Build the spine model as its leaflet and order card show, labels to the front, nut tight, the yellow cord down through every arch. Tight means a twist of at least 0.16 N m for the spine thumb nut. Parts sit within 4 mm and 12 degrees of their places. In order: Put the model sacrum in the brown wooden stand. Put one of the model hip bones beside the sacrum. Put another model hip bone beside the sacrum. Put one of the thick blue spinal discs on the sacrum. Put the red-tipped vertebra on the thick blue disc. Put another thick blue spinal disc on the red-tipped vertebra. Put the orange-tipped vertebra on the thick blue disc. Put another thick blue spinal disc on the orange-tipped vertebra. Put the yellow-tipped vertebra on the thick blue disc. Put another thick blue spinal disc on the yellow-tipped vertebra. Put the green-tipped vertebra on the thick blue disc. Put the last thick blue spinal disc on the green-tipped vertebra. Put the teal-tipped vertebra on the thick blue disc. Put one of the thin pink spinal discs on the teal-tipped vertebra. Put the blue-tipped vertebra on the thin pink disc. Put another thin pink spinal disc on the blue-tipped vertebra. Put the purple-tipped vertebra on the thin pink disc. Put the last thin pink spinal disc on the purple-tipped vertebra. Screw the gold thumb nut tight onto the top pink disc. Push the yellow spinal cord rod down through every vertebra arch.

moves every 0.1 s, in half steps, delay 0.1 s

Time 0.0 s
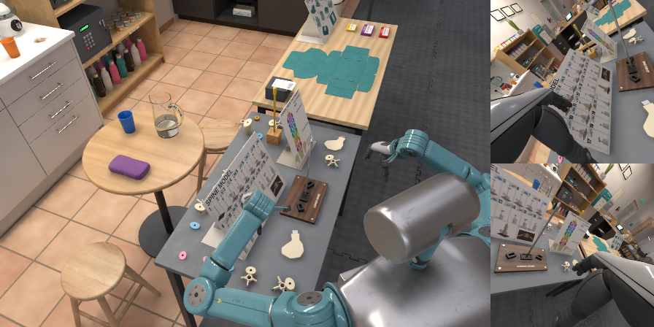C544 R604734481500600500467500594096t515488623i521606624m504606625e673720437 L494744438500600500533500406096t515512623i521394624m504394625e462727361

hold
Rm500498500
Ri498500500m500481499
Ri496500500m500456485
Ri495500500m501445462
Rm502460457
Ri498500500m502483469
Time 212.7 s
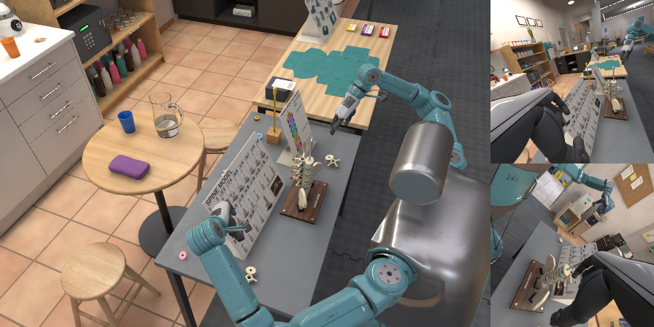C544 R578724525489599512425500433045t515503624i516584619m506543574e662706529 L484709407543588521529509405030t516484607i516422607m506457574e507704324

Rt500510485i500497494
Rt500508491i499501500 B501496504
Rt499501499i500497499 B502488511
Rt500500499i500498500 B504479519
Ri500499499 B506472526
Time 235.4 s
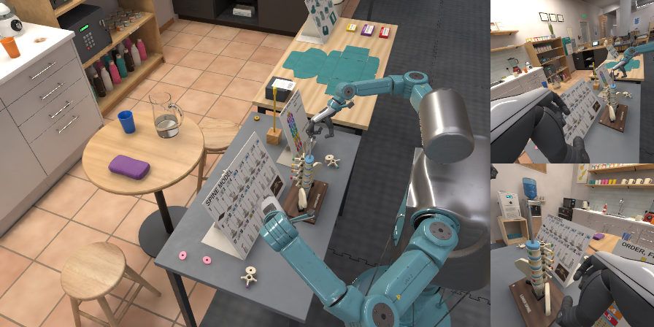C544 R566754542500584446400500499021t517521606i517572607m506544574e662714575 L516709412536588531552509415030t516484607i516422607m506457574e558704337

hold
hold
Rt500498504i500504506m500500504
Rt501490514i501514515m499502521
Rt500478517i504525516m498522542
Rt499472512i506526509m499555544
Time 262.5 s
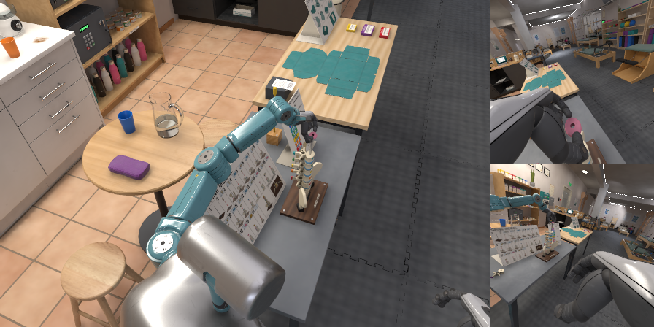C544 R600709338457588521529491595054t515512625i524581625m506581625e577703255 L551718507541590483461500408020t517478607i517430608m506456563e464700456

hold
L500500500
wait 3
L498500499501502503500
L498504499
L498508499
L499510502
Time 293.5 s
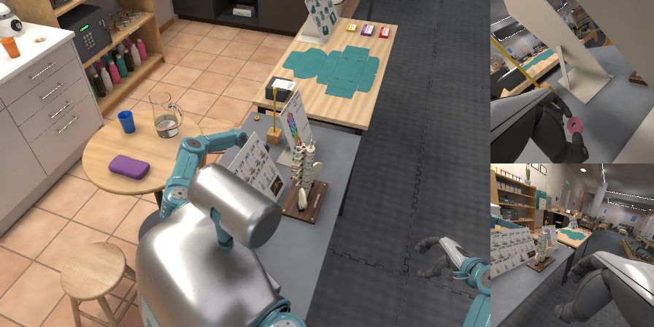C544 R601709374458588522530491595054t515512625i524581625m506581625e577703291 L504799561516598487436500423020t517478607i517430608m506456565e438726498

L427466532m500499499
L451444523
L477420512500498500500
L508398502500496500500
L529386493498492499500
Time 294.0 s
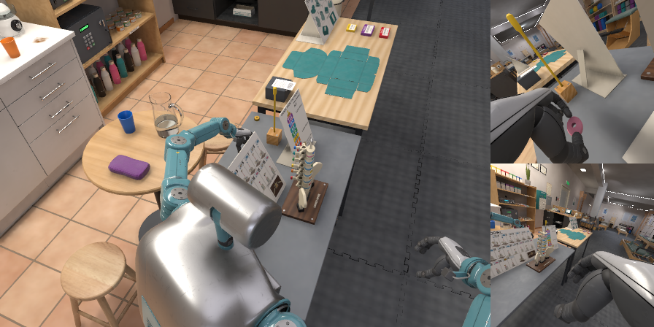C544 R601709374458588522530491595054t515512625i524581625m506581625e577703291 L490783568518598487436502423020t517478607i517430608m506455563e426718498

L543382485500490500500e492448502
L549384482499492502500e506450501
L555386480499492502500
L558390478499490502500
L562394471499490502500
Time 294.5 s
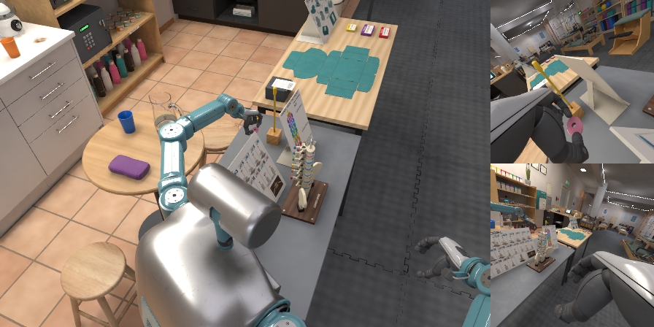C544 R601709374458588522530491595054t515512625i524581625m506581625e576703291 L500755564518598488441501419020t517478607i517430608m506455563e426708499

L567398462499490502500
L570408450500490500500
L572418442500492500500e540454497
L571430430499492502500
L573440419499490502500
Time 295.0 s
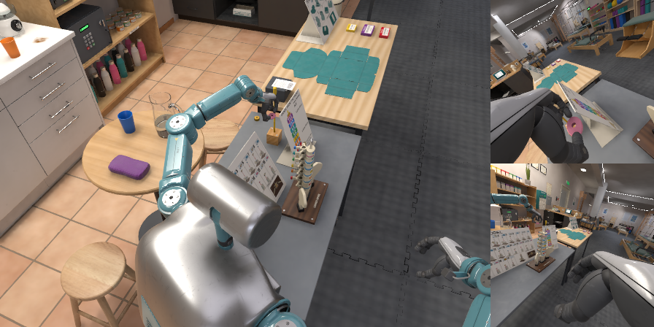C544 R601709374458588522530491595054t515512625i524581625m506581625e576703291 L518729553518598490449500414020t517478607i517430608m506455563e436698499

L573456410500492500500
L573468406500492500500
L569480401499492502500e548476488
L567488397499494502500e549474486
L560498405498494499500e546482487
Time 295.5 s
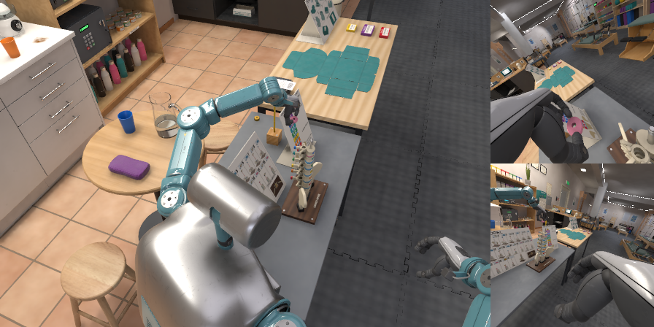C544 R601709374458588522530491595054t515512625i524581625m506581625e577703291 L537718529518598491456500410020t517478607i517430608m506455563e448690497

L550504418e542484487
L536508435500496500500
L526506453
L515502474
L507502488
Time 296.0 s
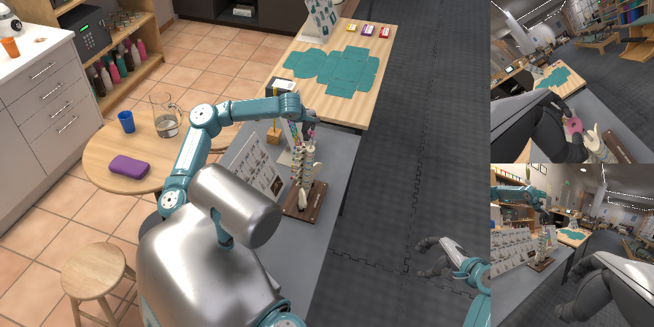C544 R601709374458588522530491595054t515512625i524581625m506581625e577703291 L549719509519598492460500408020t517478607i517430608m506455563e458686494

hold
hold
hold
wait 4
L497498501
L496500500
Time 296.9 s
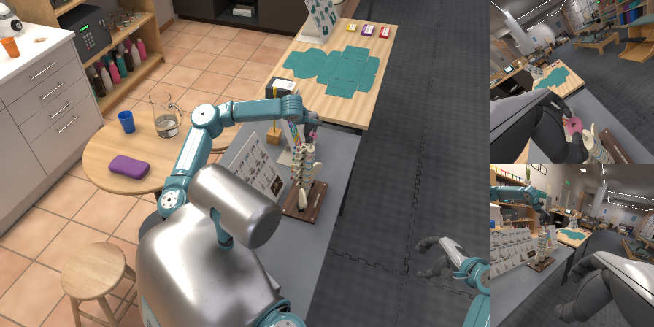C544 R601709374458588522530491595054t515512625i524581625m506581625e577703291 L550719508519598492460500408020t517478607i517430608m506455563e459686493

L498506499500498500500
L500510500
L500512500
L500510500
L500510500
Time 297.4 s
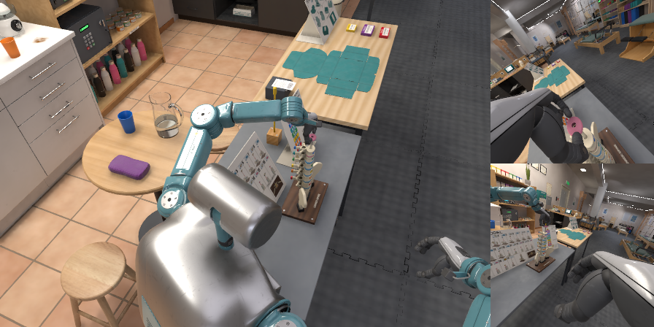C544 R601709374458588522530491595054t515512625i524581625m506581625e577703291 L550721508519598492461500408020t517478607i517430608m506455563e459687494

L500512500
L500512500
L500508500
hold
hold
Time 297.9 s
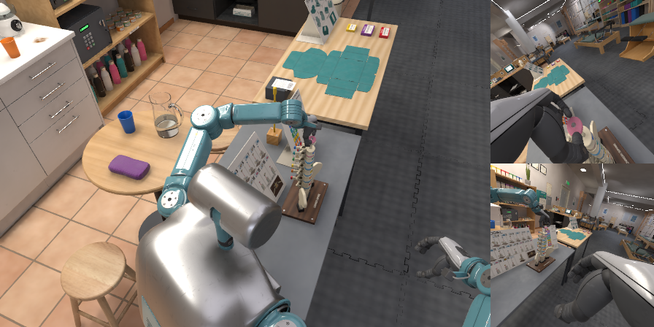C544 R601709374458588522530491595054t515512625i524581625m506581625e577703291 L550723508519598492461500408020t517478607i517430608m506455563e458688494

hold
L500516500
L500534500502502501500
L500544500
L500542500t500498499i500504499
L500530500t500499500i500501500
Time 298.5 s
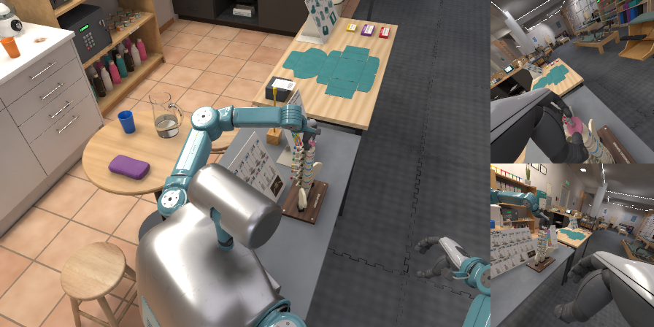C544 R601709374458588522530491595054t515512625i524581625m506581625e577703291 L550729508518598492460500408020t517478607i517430608m506455563e458691495

L500514500t500501500i500499500
hold
L500502500t500503500i500498500
Lt499503500i499495500m500501504
Lm500502507
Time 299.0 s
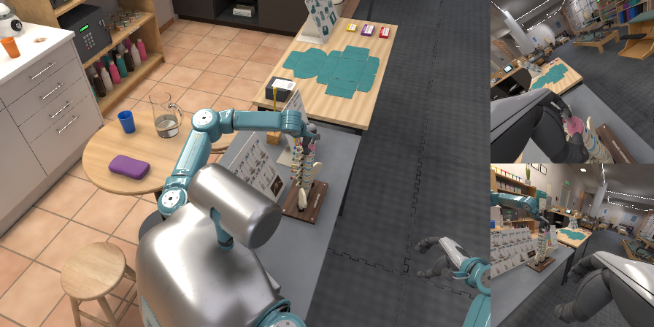C544 R601709374458588522530491595054t515512625i524581625m506581625e577703291 L550733508518598492460500408022t517479607i517429608m506455563e458693496

Rt500501500 L499498502m500501508
R496506503m500499500 L497486501m500500506
R491514504500498500500 L495472502m500499504
R484526507500494500500 L491458504500502500500m500499503e490478497
R477536512499492502500 L485450503500504500500
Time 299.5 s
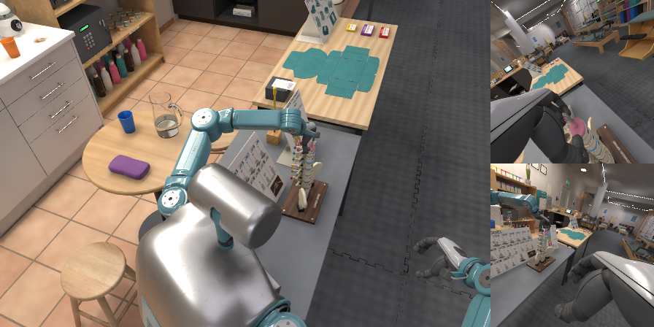C544 R600711374458588522530491595053t515513624i524581625m506581625e576704290 L549730508518598492460500408026t516482607i516425608m506457572e457692495

R468550516497490501500 L471452498500516496500m500500501
R461562521498488499500 L458462493498530492500
R455568523498486499500 L441470490495544488500
R451572523497486501500 L430474486493554487500
R449572522497486501500 L425476483492560486500
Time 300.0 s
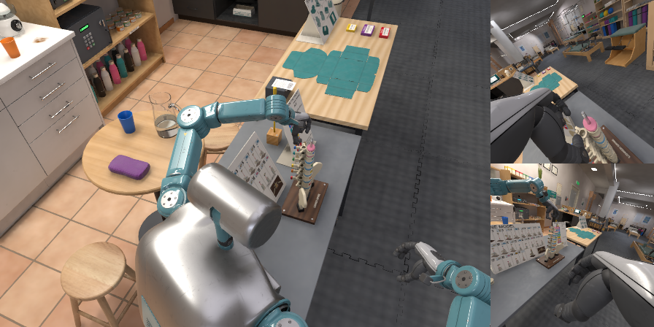C544 R591725379456588516520493598052t515513624i524581625m506580625e576707289 L540719507522597487442502418026t516482607i516425608m506456574e444691497

R452570521499486502500 L426478484492562486500
R455564519499486502500 L426478484489562487500
R459556516497488501500 L427480482487562490500
R467546514498492499500 L433480485486558492500
R474536510500494500500 L442482486486552492500
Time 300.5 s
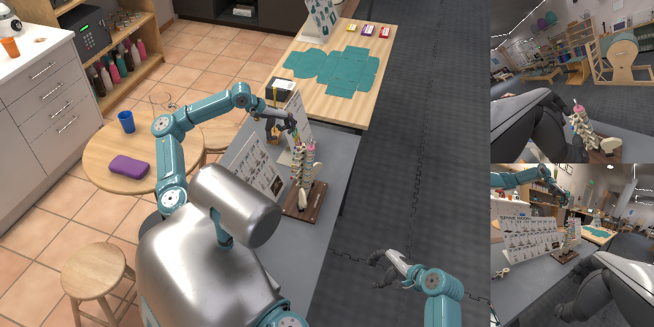C544 R578742384453588508508495600052t515513624i524581625m506580625e576712290 L521713501520592468408506461026t516482607i516425608m506456574e423699497

R483526506500494500500 L454486488490542494500e489502499
R488518505 L465490492492532498500e496496500
R492510502500498500500 L478492494494522499500
R495506502 L489496496496512500500
R499502502e503492504 L494498499497506501500
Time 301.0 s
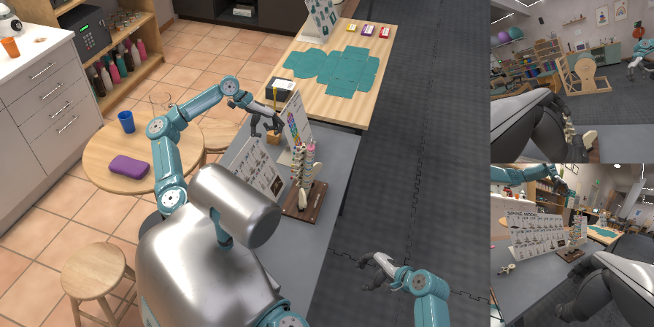C544 R574749385453588506503495600052t515513624i524581625m506580625e576714290 L509709498511588455401509495026t516482607i516425608m506456574e419700497

R499502502
R500500500500500500500
hold
hold
hold
hold
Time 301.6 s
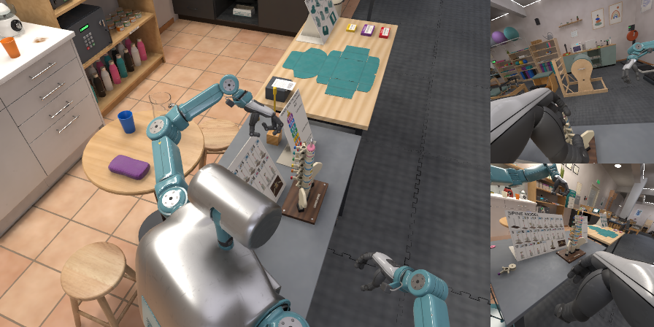C544 R573749386453588506503495600052t515513624i524581625m506580625e577713290 L508709498510588454400509496026t516482607i516425608m506456574e420700497

B499498505
B498496513
B496493523
B495490531
B493487540
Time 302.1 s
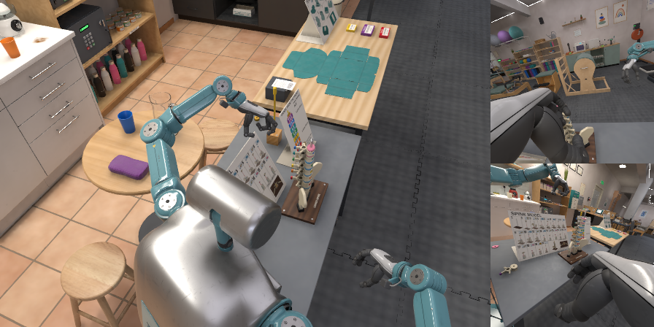C544 R572749389453588503498495600052t515513624i524581625m506580625e580713293 L501709498512588454401509491026t516482607i516425608m506456574e415700494

B492484548
B491482555
B490480561
B489478566
B489476571
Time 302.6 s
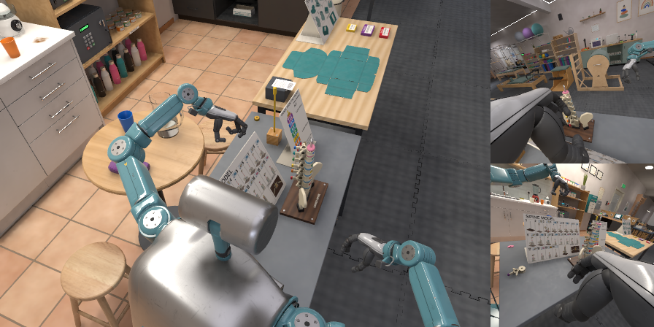C544 R567749402453588493478495597052t515513624i524581625m506580625e593713308 L475709494521588458405509471026t516482607i516425608m506456574e392700473

B489475575
B488474577
B488474578
B488474579
B488474578
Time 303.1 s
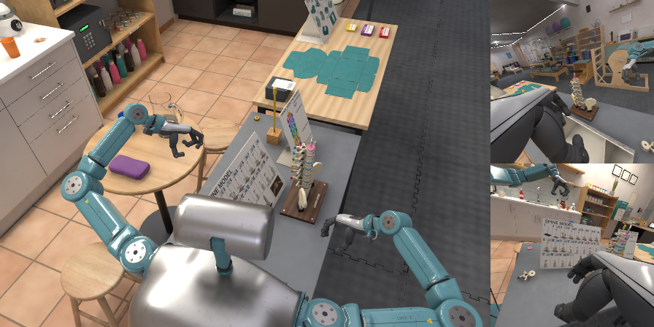C544 R553749419458588479447495585052t515513624i524581625m506580625e609713342 L437709476534588467419509442026t516482607i516425608m506456574e364700427

B488475576
L501500498 B488476574
B489477570
B490478564
B491480558
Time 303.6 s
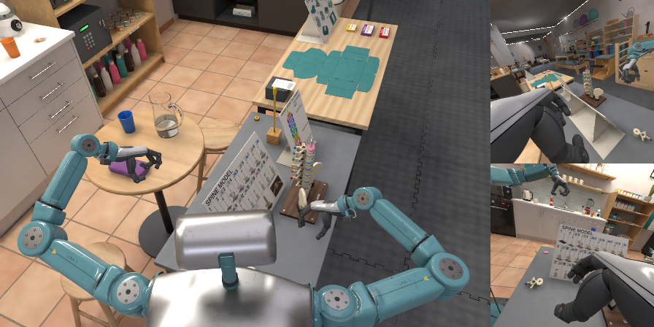C544 R539749429465588469428495569052t515513624i524581625m506580625e612713365 L412709454541588476437509423026t516482607i516425608m506456574e354700392

B492483552
B493486545
B494489537
B495491528
B496494519
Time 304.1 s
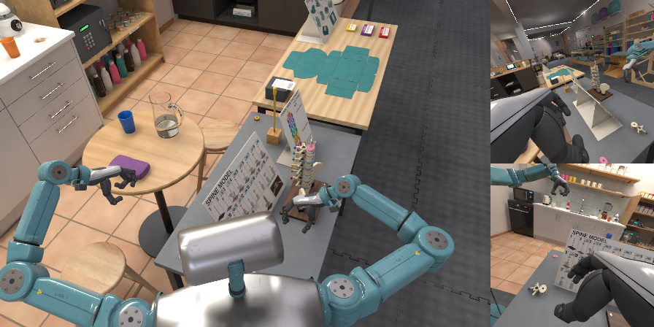C544 R528749433471588463417495555052t515513624i524581625m506580625e611713385 L399709436545588484451509413026t516482607i516425608m506456574e353700362

B498497510
hold
hold
hold
hold
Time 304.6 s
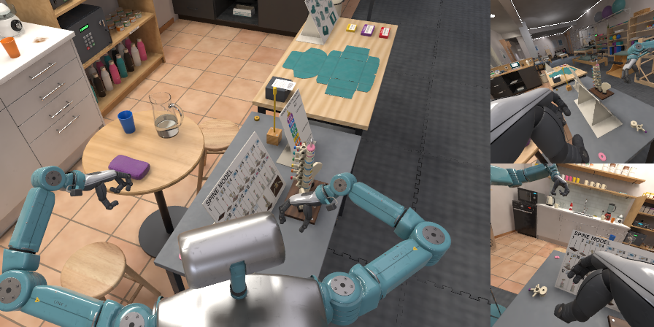C544 R527749434472588462415495553052t515513624i524581625m506580625e611713389 L397709434545588485454509412026t516482607i516425608m506456574e353700356

R491510500500498500500
R480522498500496500500
R463542497498490499500
R446562498499486497500
R431580496499484497500
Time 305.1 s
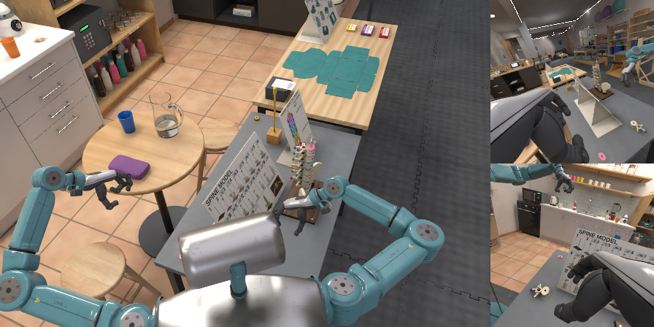C544 R519758433475588460412496547052t515513624i524581625m506580625e606717395 L397709433545588485454509412026t516482607i516425608m506456574e353700356

R421588495499482497500
R418592495499480497500e434542561
R419592494499480497500e426542559
R427588491501482498500
R437580490501484498500
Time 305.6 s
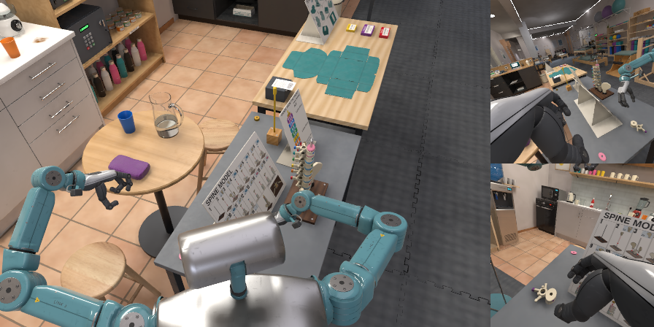C544 R501779432484588455405499532052t515513624i524581625m506580625e593726408 L397709433545588485454509412026t516482607i516425608m506456574e353700356

R456564489501490498500
R473550487501494498500
R486534488
R493520492
R498510495
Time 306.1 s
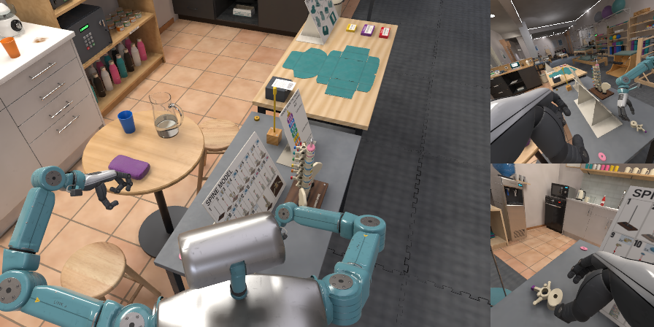C544 R492794428489588454403500525052t515513624i524581625m506580625e582735413 L397709433545588485454509412026t516482607i516425608m506456574e353700356

hold
hold
hold
R498514495
R496530486
R495540481e497514496
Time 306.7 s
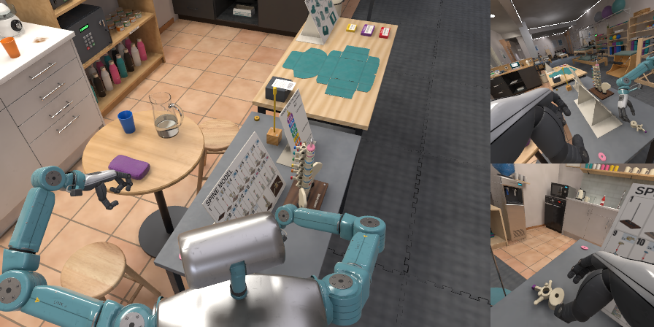C544 R492795428488588455403500525052t515513624i524581625m506580625e582736412 L397709433545588485454509412026t516482607i516425608m506456574e353700356

R495540481500502500500t500503500i500497500m500498500e497514496
R497530485t500508500i500492500m500492500e498512495
R498516492t500512500i500488500m500488500e497506496
Rt500511500i500488500m500488500
R498502499t500502500i500499500m500499500
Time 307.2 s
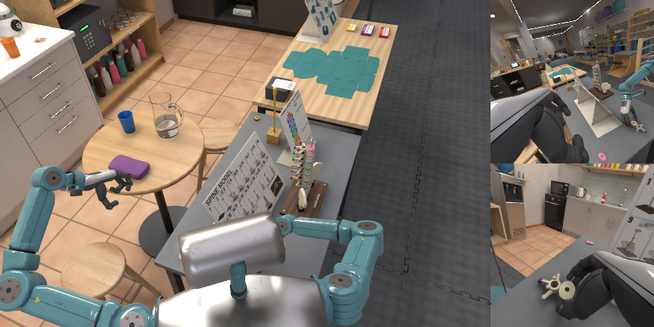C544 R491803424488588455403500526038t515520625i524573625m506573625e581739411 L397709433545588485454509412026t516482607i516425608m506456574e353700356

Rt500506498i499498499m500500499
Rt501512497i499496498m500498498
hold
Rt501512498i499492499m500494499
R500498500
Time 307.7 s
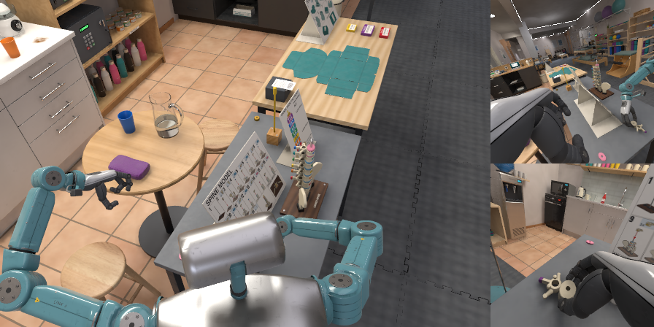C544 R491804424488588455403500526032t515524624i524571625m506570624e581739411 L397709433545588485454509412026t516482607i516425608m506456574e353700356

R500486500
R502470501
R503456504500502500500
R507444508500506500500
R520432525500516500500
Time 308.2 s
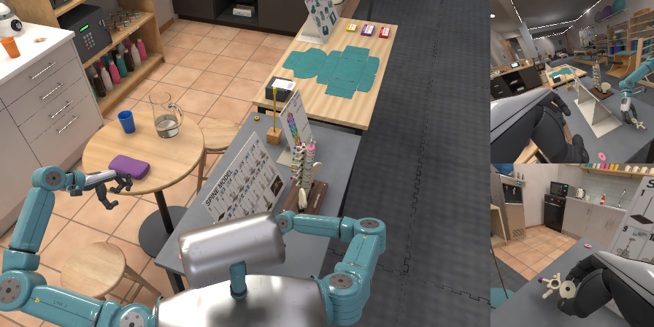C544 R491797424488588455404500527031t515523624i524570626m506569625e582737411 L397709433545588485454509412026t516482607i516425608m506456574e353700356

R535422545500526500500
R546414560500536500500e549446482
R553410569499542502500e548444479
R554408571499544502500
R553410573500544500500
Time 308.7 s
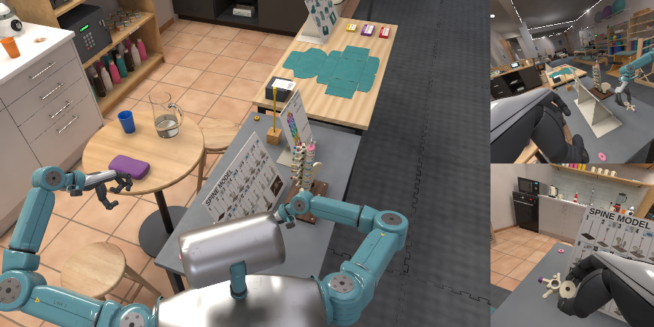C544 R501775438474588461416500554031t515523624i524570626m506569625e593724408 L397709433545588485454509412026t516482607i516425608m506456574e353700356

R552410575500544500500
R552412579500544500500
R549412580500542500500
R546412581500542500500e503456499
R546412581500544500500
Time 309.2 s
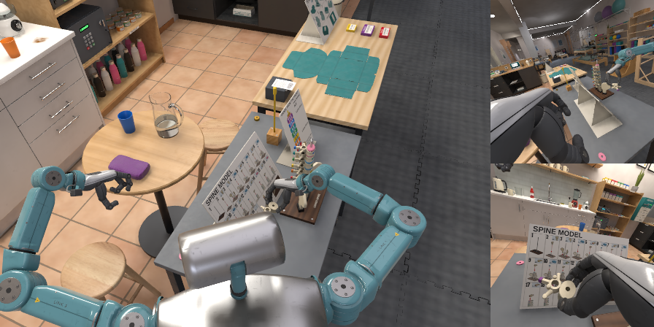C544 R514751459461588474444500583031t515523624i524570626m506569625e600714403 L397709433545588485454509412026t516482607i516425608m506456574e353700356

R546412581501544498500
R545416580501542498500
R545416583500542500500
R547418584500546500500
R552420584501548498500
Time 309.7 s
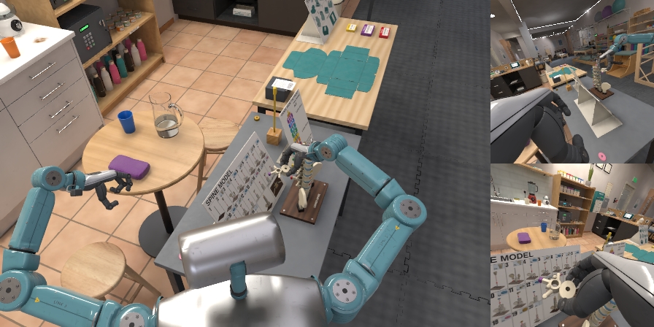C544 R526728482453588491481500598031t515523624i524570626m506569625e597703406 L397709433545588485454509412026t516482607i516425608m506456574e353700356

R558432581501548498500e469458519
R564444575501548498500e471458516
R565462564501546498500
R563482551501542498500
R553496536501534498500
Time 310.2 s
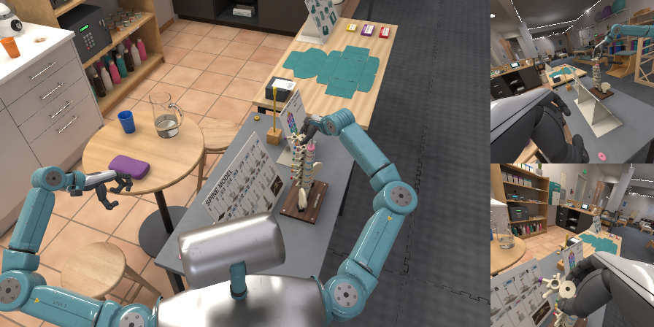C544 R542713502454588510523501597031t515523624i524570626m506569625e590694410 L397709433545588485454509412026t516482607i516425608m506456574e353700356

R545504523501526498500
R527506513501516498500
R513506505
R503504502
hold
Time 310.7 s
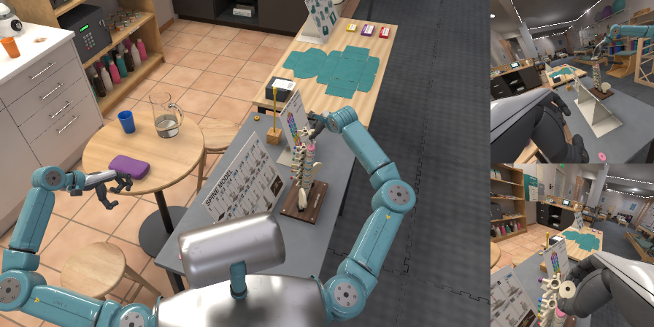C544 R551714507457588518539500592031t515523624i524570626m506569625e589693411 L397709433545588485454509412026t516482607i516425608m506456574e353700356

R500500500
R500500500502502501500
hold
R500500500500500500500
hold
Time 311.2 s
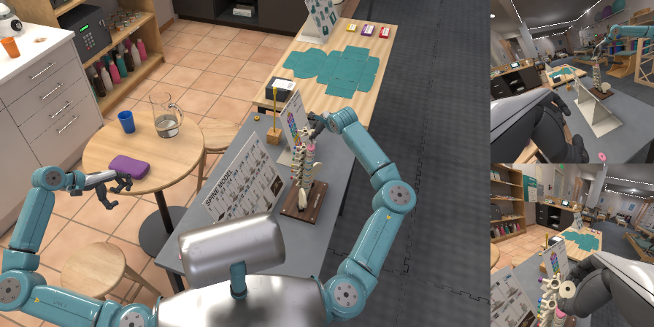C544 R551714507457588519540500592031t515523624i524570626m506569625e589693411 L397709433545588485454509412026t516482607i516425608m506456574e353700356

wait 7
R501502498498500499500
R503504499
R502506501498500499500
R500510500
R498512499
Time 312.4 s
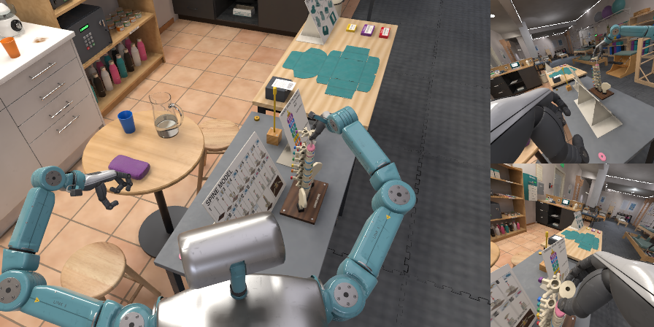C544 R551714507457589518540501592031t515523624i524570626m506569625e589693411 L397709433545588485454509412026t516482607i516425608m506456574e353700356

R500510500
R502510501
R500510500
R500512500
R500508500
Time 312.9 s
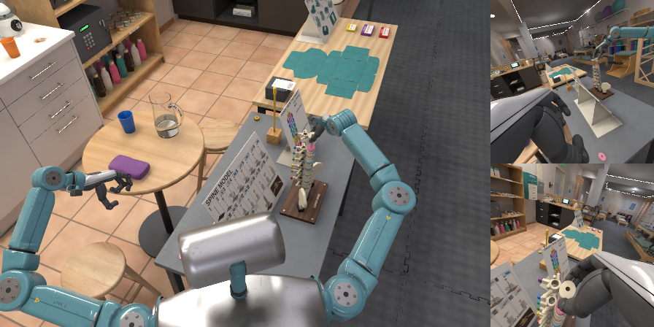C544 R551717507458589518540501592031t515523624i524570626m506569625e590694411 L397709433545588485454509412026t516482607i516425608m506456574e353700356

hold
hold
R498514499
R500528500501500498500
R500536500
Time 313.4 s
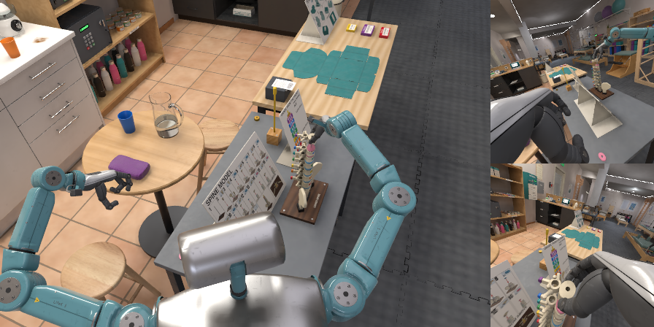C544 R551719507458589518540501592031t515523624i524570626m506569625e590695411 L397709433545588485454509412026t516482607i516425608m506456574e353700356

R499534502t501509498i500495499m500497499
R499524502t500503500i500498500m500499500
R500512500t500499500i500501500m500501500
R500504500t500499500i499501500m500501500
Rt500499500i500502500m500502500
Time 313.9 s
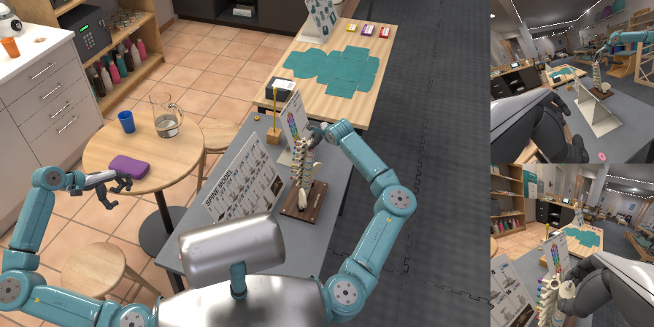C544 R551726507458589518540500592033t515522625i524571626m506570625e591699410 L397709433545588485454509412026t516482607i516425608m506456574e353700356

Rt500498500i500503500m500503500
Rt500494500i500506500m500506500
Rt500494500m500506500
hold
Rm500502500
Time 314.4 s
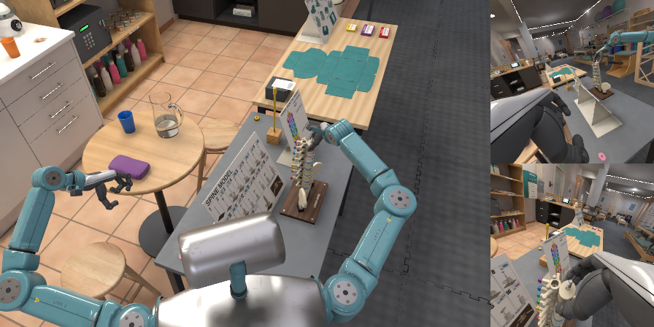C544 R551726507458589518540500592047t515516625i524578626m506577625e591699410 L397709433545588485454509412026t516482607i516425608m506456574e353700356

R501496498 L502504501t500501500
R506486497 L504518500500496500500
R513474493 L510538503499492502500
R519462490e507482492 L518566505499486502500
R519456483500494500500e512482486 L523592508497482501500
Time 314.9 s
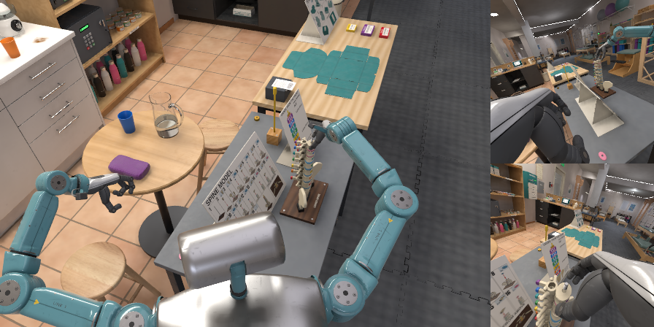C544 R553723506458589518540500592048t515515625i524578626m506578625e592698410 L398715434545588487457508410027t516483607i516425608m506456574e353701355

R513460464502480501500e525490475 L529614509496478503500e492524477
R506468444503466499500 L533624511498474503500
R499478424504454500500 L536626509499474502500
R493486411504444500500 L534630510497474501500
R490488407503438502500 L534630512496474503500
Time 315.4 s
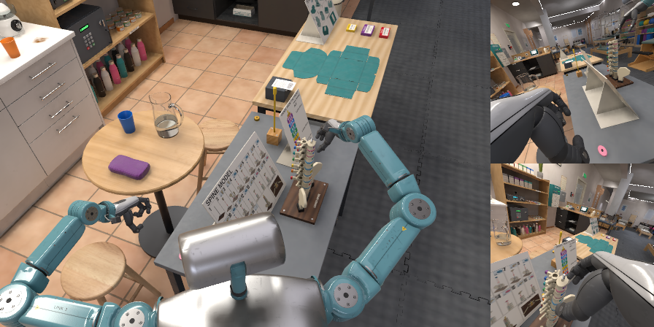C544 R555714492455589509513497599048t515515625i524578626m506578625e600696402 L407746437545589494477505403027t516483607i516425608m506456574e351708350

R489488405503436502500 L534628512496474503500
R489488405503436502500 L534628512498474503500
R488488406503438504500e520506472 L533628511498474503500e514532545
R489490414501442503500 L535622511497476501500
R490490423501450503500 L533610511497480501500
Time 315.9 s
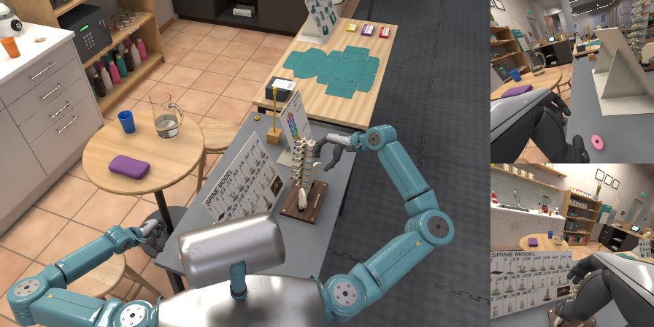C544 R552710464456588485454492588048t515515625i524578626m506578625e609701390 L417783441544590501502501400027t516483607i516425608m506456574e354718360

R492492441501460503500 L527590508499484502500
R492494457499470502500 L519566506
R495498472499480502500 L514540503500494500500
R497500485499490502500 L510522503
R499500493500494500500 L503512502
